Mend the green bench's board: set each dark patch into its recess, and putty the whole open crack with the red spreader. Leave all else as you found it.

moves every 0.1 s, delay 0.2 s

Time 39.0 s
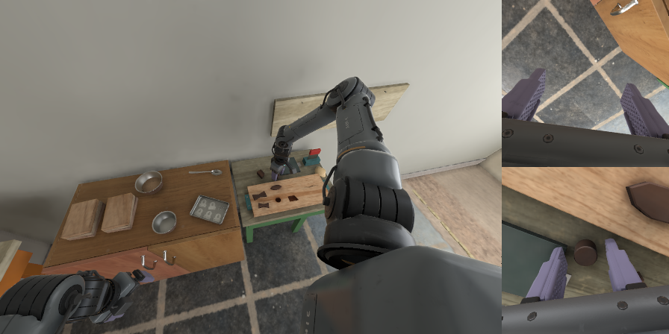C552 R536702393500600500431500427043e569570366 L413664259499600506560496580094e426571187 E428553

hold
hold
R500497500
R499490500
R499479500
R500466499499500500500
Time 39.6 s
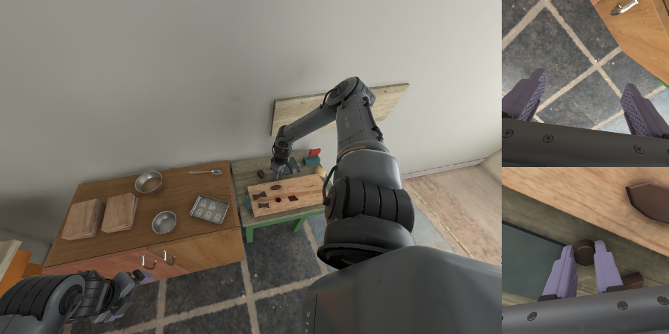C552 R536702393500600500431500427025e569569366 L413664259499600506560496580094e426571187 E428553

R500466485
R498479462
R497493444
R496499438500500500500
R497502441
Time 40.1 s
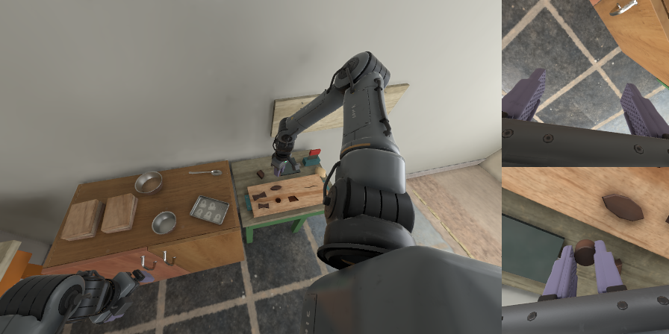C552 R536688385500600500431500428025e569553365 L413664259499600506560495580094e426571187 E428553

R497506448
R498509461
R499511481
R500509496
hold
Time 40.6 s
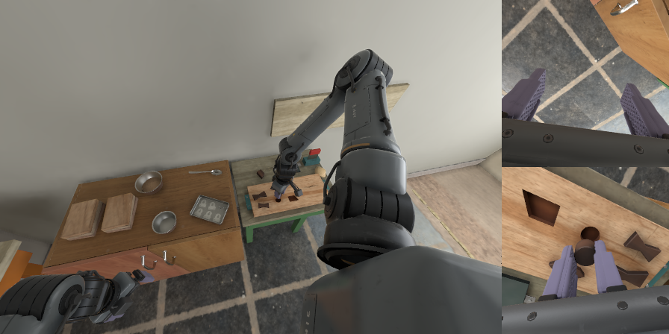C552 R534690355500600500431500428025e569554365 L413664259499600506560496580094e426571187 E428553

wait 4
R500500501
hold
hold
hold
R499502500
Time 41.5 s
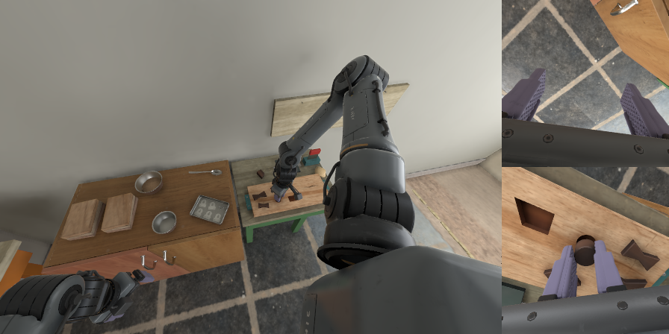C552 R534692354500600500431500428025e569556365 L413664259499600506560496580094e426571187 E428553

R499504500501500500500
R500506500
R500507500
R500508500
R500508500
R500509500
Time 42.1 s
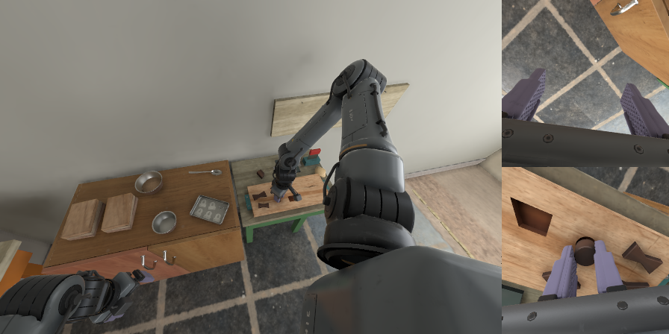C552 R534694354500600501431501428025e569559366 L413664259499600506560496580094e426571187 E428553

R500511500
R500510500
R500510500
R500512500
R500514500
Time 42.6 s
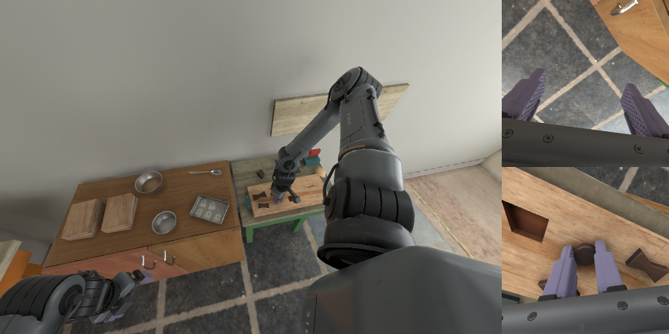C552 R534698354500600501431501427026e570563366 L413664259499600506560496580094e426571187 E428553

hold
R500513500
R500507500
R500501500
R500499500
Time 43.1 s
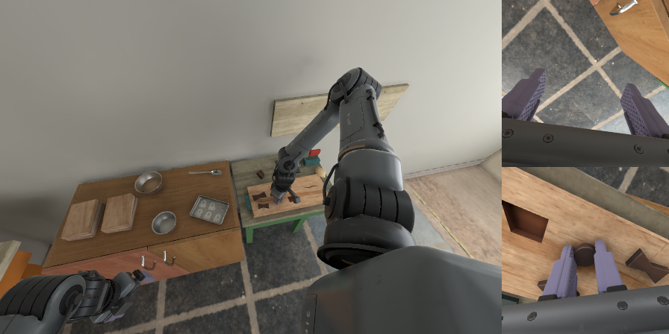C552 R534699354500600500431500427026e569564366 L413665259499600506560495580094e426571187 E428553

hold
hold
hold
R500499500500500500526
hold
hold
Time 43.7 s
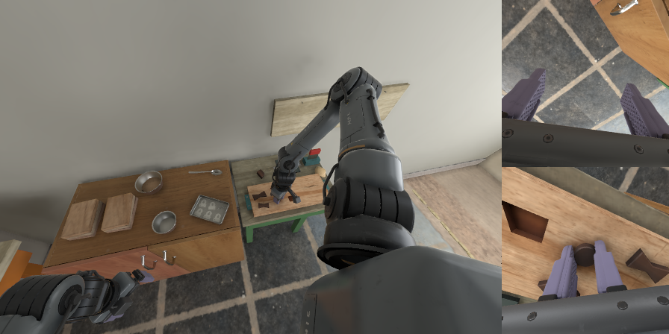C552 R534698354500600501431501427025e570563366 L413664259499600506560496580094e426571187 E428553

hold
hold
hold
R500499500
R500495500
R499489502
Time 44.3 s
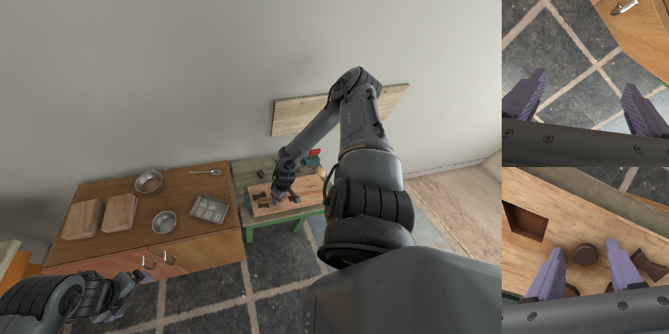C552 R534698354500600501431501427051e570563366 L413664259499600506560496580094e426571187 E428553

R495482510500501500500
R490478521500502500500
R483485536499504500500
R478496547499506500500
R476500551500506500500
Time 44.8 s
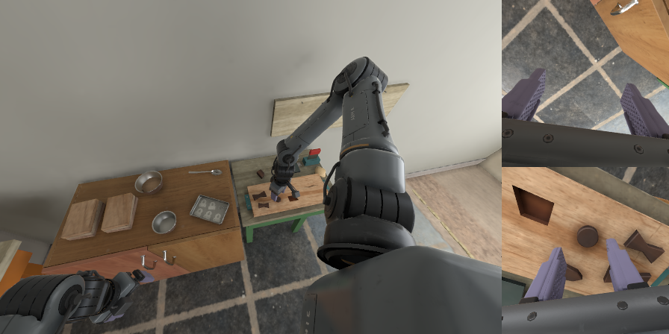C552 R531691359500600501430501429051e569556365 L413664259499600506560496580094e426571187 E428553

R476500552500506500500
R476500550500506500500
R479500545500505500500
R485501532500504500500
R491501519
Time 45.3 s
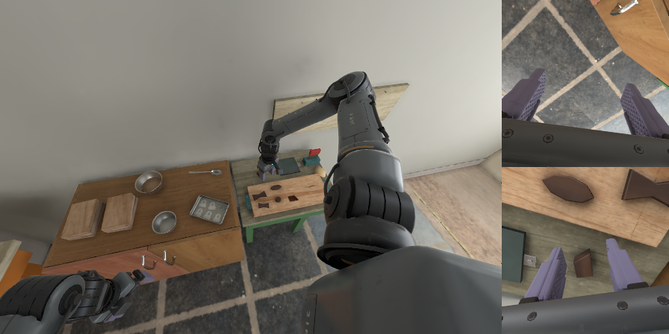C552 R519689387500600500422500437051e568568367 L413664259499600506560496580094e426571187 E428553

R496500509
R499500503
hold
hold
R500504500500501500500
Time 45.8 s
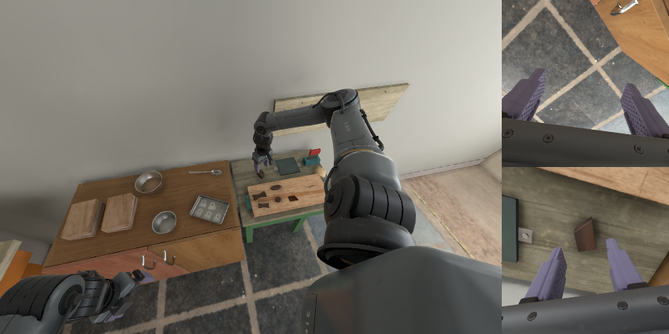C552 R514690397500600499420500440051e566578367 L413664259499600506560496580094e426571187 E428553

R500510501
R500516500501501500500
R500521499
R500521500
R500517500
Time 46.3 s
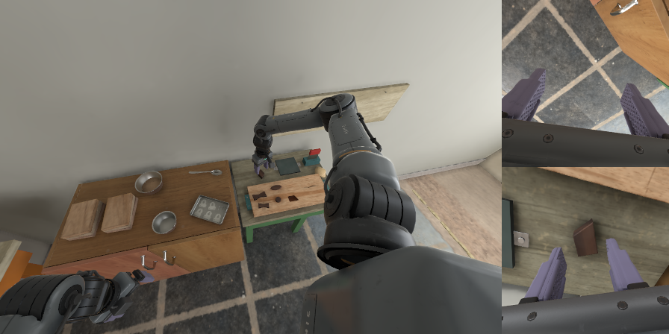C552 R514695397500600500419500441051e566581366 L413664259499600506560496580094e426571187 E428553

R500512500
R500507500
R500503500
hold
hold
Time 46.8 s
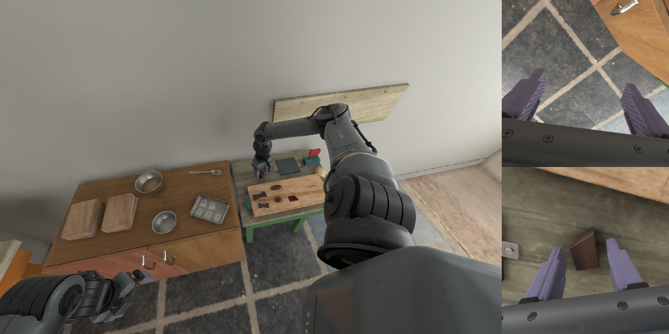C552 R514702397500600500419500441051e564588365 L413664259499600506560496580094e426571187 E428553

hold
R500500500500500500460
R500500500500500500460
R500500500500500500460
R500500500500500500460
R500500500500500500465
hold
R500497500
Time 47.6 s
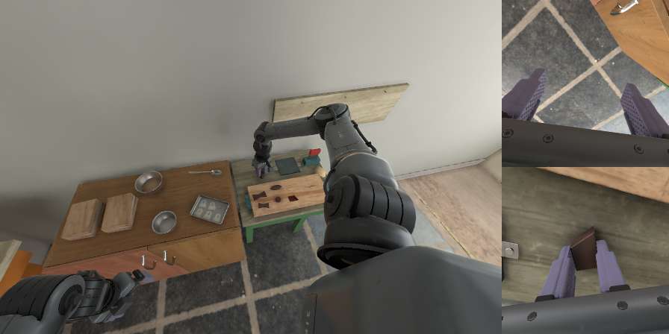C552 R514702397500600500419500441029e564588365 L413664259499600506560496580094e426571187 E428553

R501493500
R501483500
R500472499
R506469494500494500500
R518474482500484500500
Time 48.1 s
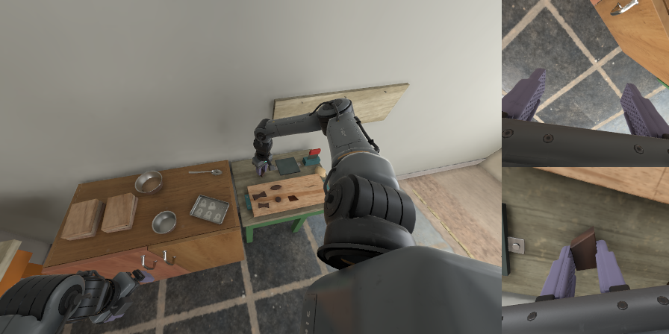C552 R514697397500600501419500441029e565584366 L413664259499600506560496580094e426571187 E428553

R529484469499475500500
R535495462499470500500
R538500459499468500500
R538500459500467500500
R538500460500467500500
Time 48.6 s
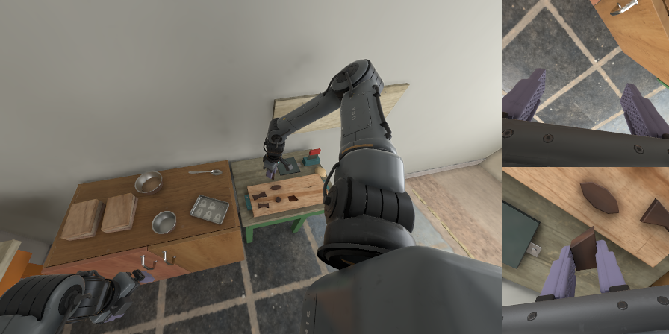C552 R528687382500600501450501414029e568559366 L413664259499600506560496580094e426571187 E428553

R538501460499467500500
R535503463500470500500
R530507469500474500500
R521510478500482500500
R509510490500492500500
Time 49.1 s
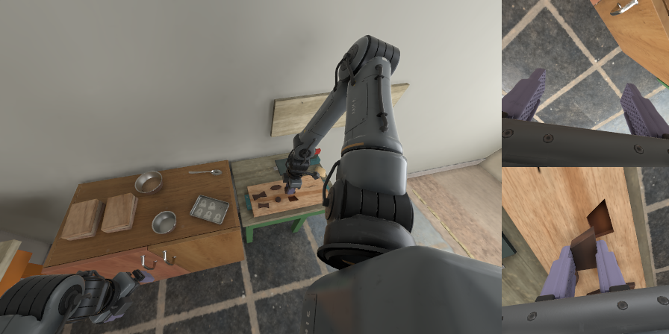C552 R548688361500600501508501400029e567545363 L413664259499600506560496580094e426571187 E428553

R502507498
R499503501
hold
R500500500
hold
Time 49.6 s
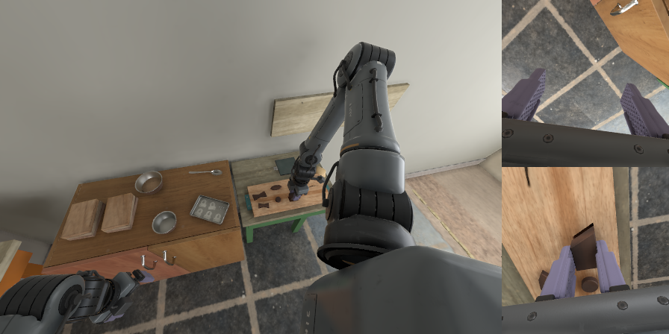C552 R552692357500600500520500402029e567548364 L413664259499600506560496580094e426571187 E428553

R500501500
R499503501500499501500
R498505501
R499506500
R500508499
R500508500
R500509500
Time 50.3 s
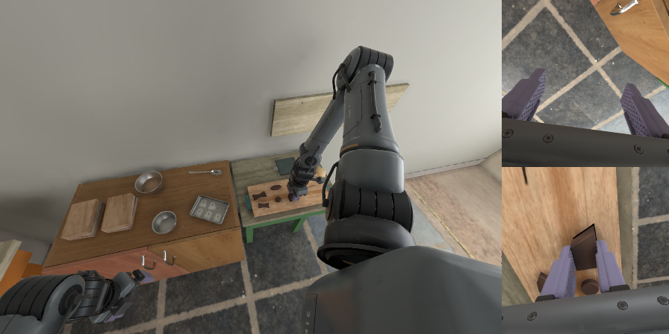C552 R552694357499600500521501402029e568550364 L413664259499600506560496580094e426571187 E428553

R500510500
R500510500
R500510500
R500511500
R500513500
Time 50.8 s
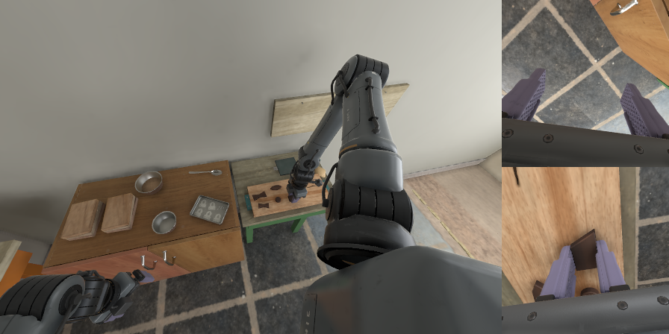C552 R552698356499600500521500402029e568555365 L413664259499600506560496580094e426571187 E428553

R500514500
R500515500500500500500
R500511500
R500505500
R500501500
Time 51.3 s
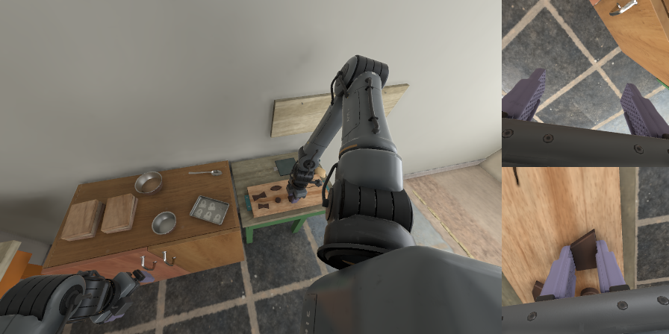C552 R552698356499600500521500402029e568555365 L413665259499600506560495580094e426571186 E428553

hold
hold
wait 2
R500501501500500500510
hold
hold
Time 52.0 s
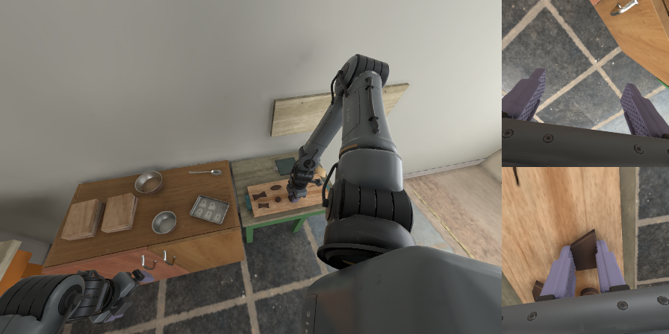C552 R552698357499600500521500402029e568555365 L413664259499600506560496580094e426571187 E428553

hold
R500500500
hold
R500496500
R500491500
R501481502
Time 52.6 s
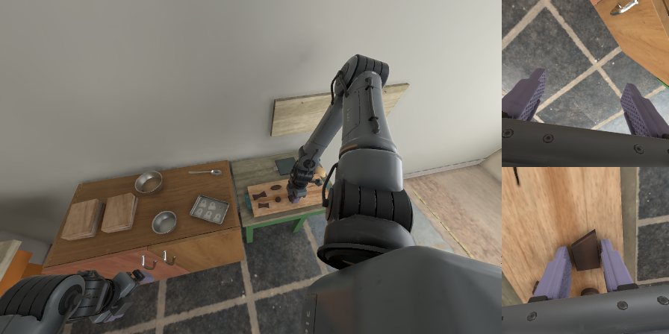C552 R552698357499600500521500402039e568555365 L413664259499600506560496580094e426571187 E428553

R502469505500500499500
R509468518501500496500
R519476535502500492500
R525484547502500489500
R527488551502500488500
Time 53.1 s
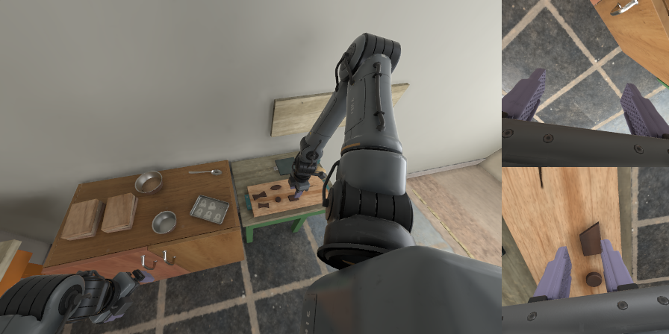C552 R554686361502600501521500402039e566542362 L413664259499600506560496580094e426571187 E428553

R528490552503500488500
R528491552503500488500
R528490552502499488500
R527490552503499488500
R526490551503500488500e492517507
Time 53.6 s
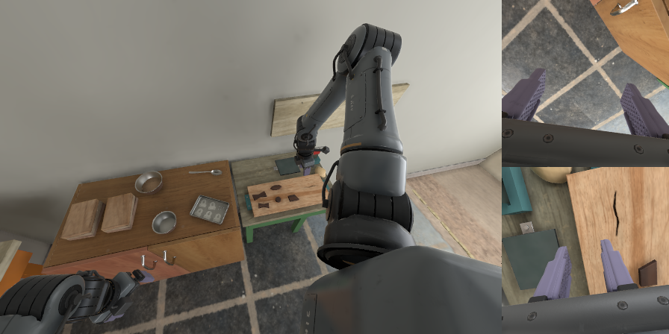C552 R569679388523597505521500402039e563540362 L413664259499600506560496580094e426571187 E428553

R525490548503500489500
R521492539502500491500
R515495526502500494500
R508498514501500496500
hold
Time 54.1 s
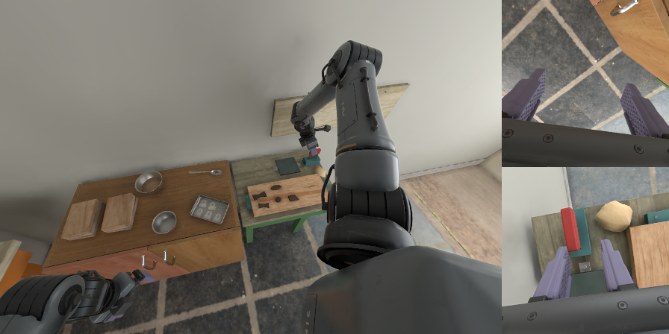C552 R583673415543590509522500402039e560549366 L413664259499600506560496580094e426571187 E428553

hold
hold
hold
hold
R502502500
R504505501
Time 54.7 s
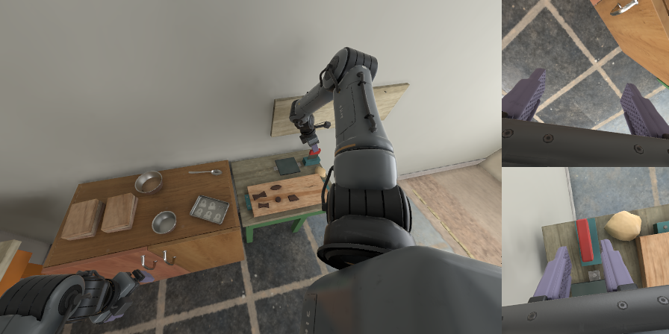C552 R585673419546588510522500402039e560552366 L413664259499600506560496580094e426571187 E428553

R506510501
R508515501
R509516501501501500500
R507514501
R505509502
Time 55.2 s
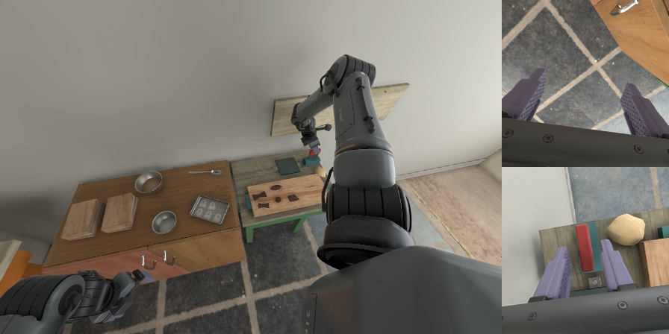C552 R588678419546588510521500402039e562556367 L413664259499600506560496580094e426571187 E428553

R503506501
hold
hold
hold
R500500500500500500461
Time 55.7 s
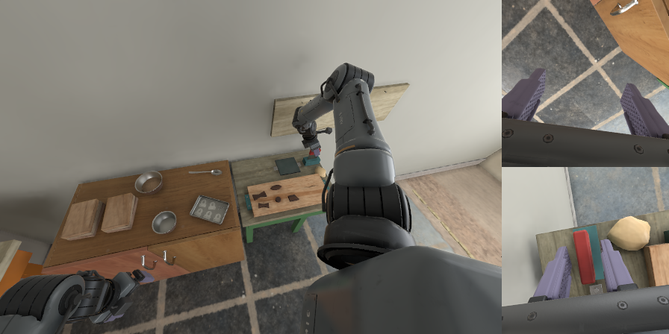C552 R590682419546588510521500402039e564561367 L413664259499600506560496580094e426571187 E428553

hold
hold
hold
hold
hold
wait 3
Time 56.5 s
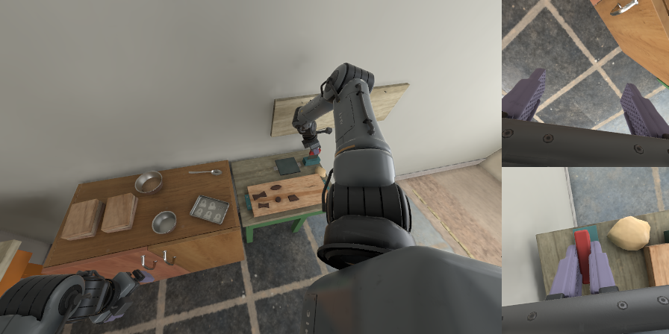C552 R590682419546588510520500402015e564561367 L413664259499600506560496580094e426571187 E428553

hold
R500497501
R500493501
R500485500
R500476500
R502475498498491498500
R506481491496477495500
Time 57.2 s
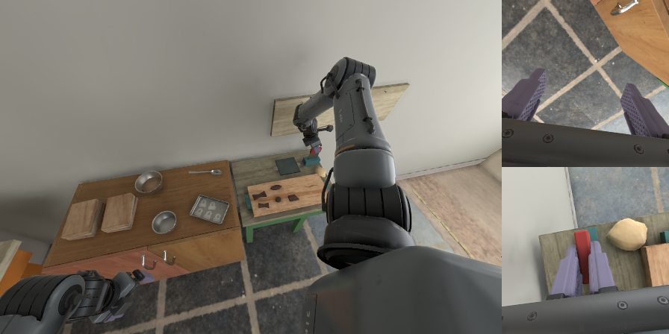C552 R590677419546588510521501402015e563557367 L413664259499600506560496580094e426571187 E428553

R508491486494468492500e484476496
R509500485494464491500
R509504485494462490500
R508505485494462490500
R507505485493462491500
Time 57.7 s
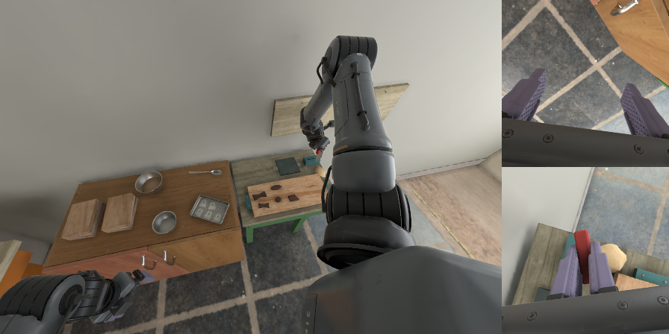C552 R593671414547584527566487426015e556544365 L413664259499600506560496580094e426571187 E428553

R507506484493462491500
R507506484494463491500e492506502
R506505485494465491500e493509503
R504504488495470492500e496509503
R503503492497479495500
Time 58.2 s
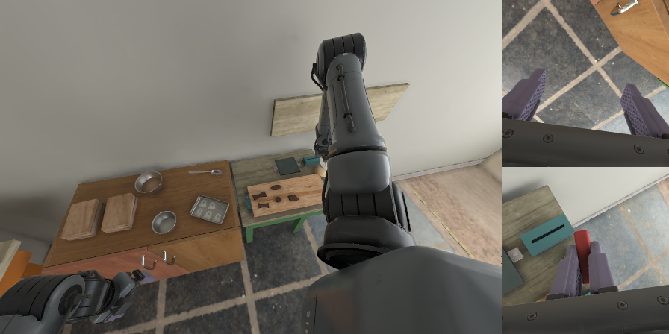C552 R597674405535581548593466490015e551544365 L413664259499600506560496580094e426571187 E428553

R502502495498489497500
R500501498499496499500
hold
hold
hold
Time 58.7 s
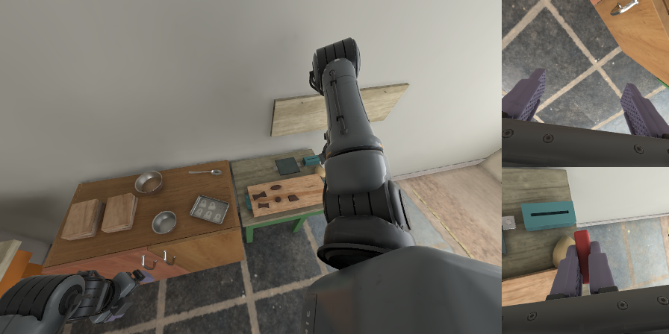C552 R598675402526581553590459517015e550547366 L413664259499600506560496580094e426571187 E428553

hold
R495508498500490500500
R491516496500482500500
R493517495500487500500
R493514497
R491507498
R489502496
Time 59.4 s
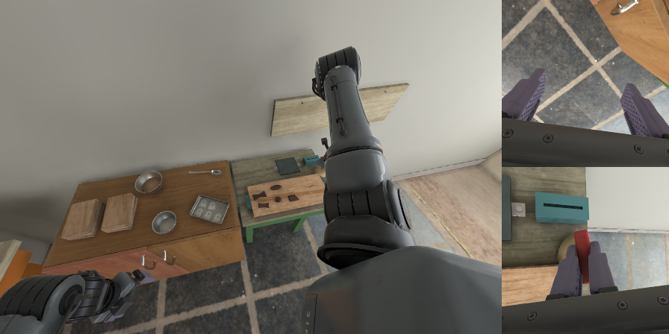C552 R596681400517581556585459532015e554552367 L413665259499600506560496580094e426571187 E428553

R487502495
R486502495
R485502494
R485501494
R489495495499500503500
